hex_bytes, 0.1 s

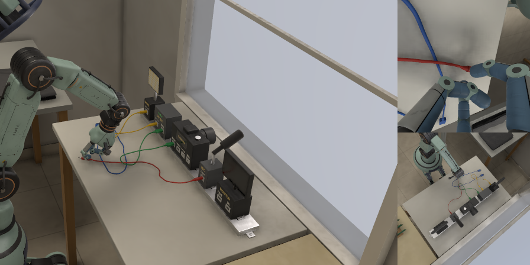R -293 1054 1472, -37 93 6, -91 -37 15, 28, tips 0 29 102, 16 10 132, -17 10 133. Base. Camera 1071, 5 53 85, 100 -10 0

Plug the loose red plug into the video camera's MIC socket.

8087E9837800800800CE18007FA7E2800800800800800800800800800
